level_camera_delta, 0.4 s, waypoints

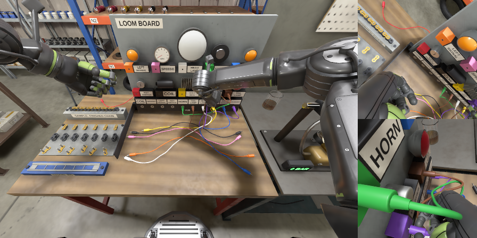R 130 402 526, -26 72 64, 94 34 0, 0, tips 14 36 106, 18 57 109, 7 45 63, -10 43 56, -22 42 51. L -185 215 353, 89 42 19, 45 -71 -55, 10, tips 18 -29 106, 17 -65 108, 7 -44 74, -10 -40 66, -22 -39 59. Base. Head 0 47. Camera 533, 0 73 68, 100 0 0

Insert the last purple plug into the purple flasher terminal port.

R501498511501500500500t506518490i504481487m500500500r500500500l500500500 L500500501500500500501t500500500i500500500m500500500r500500500l500500500 E501500
